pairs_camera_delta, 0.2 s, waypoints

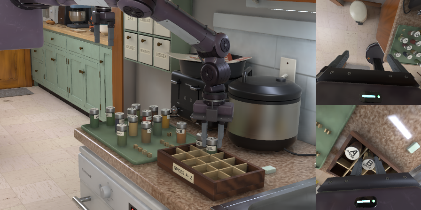R 158 110 1367, -1 97 26, 97 8 -23, 33. L -220 -259 1906, -2 97 25, 55 22 -80, 110. Base. Camera 527, 1 -97 -25

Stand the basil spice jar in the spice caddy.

R: position x=+0 y=-2 z=-1 rotation rx=+0.0 ry=+0.0 rz=-0.1 grip=-11 | L: position x=+0 y=+0 z=+0 rotation rx=+0.0 ry=+0.0 rz=-0.1 | base forward=+0 left=+0 turn_left=+0.0
